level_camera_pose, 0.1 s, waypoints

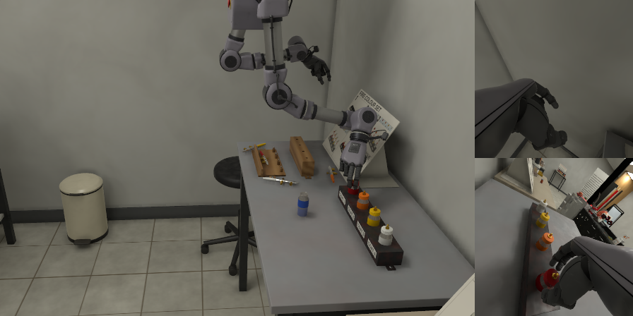R 417 737 1423, 0 100 0, -43 0 -90, 44, tips 15 17 124, 23 76 126, 5 76 125, -11 40 66, -27 38 59. L 421 573 2144, 39 88 -27, -57 0 -82, 28, tips 15 -17 125, 23 -76 126, 5 -43 74, -11 -40 66, -27 -38 59. Base. Camera 826, 1 42 91, 100 -1 0
R604684606500600500457500410044t500500500i500500500m500500500r500500500l500500500 L605643786539588473443500418028t500500500i500500500m500500500r500500500l500500500 B500500500

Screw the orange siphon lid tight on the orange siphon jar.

R604684606501600500457500410046t500499500i500500499m500501499 L605643786538588473442500418028m500499499
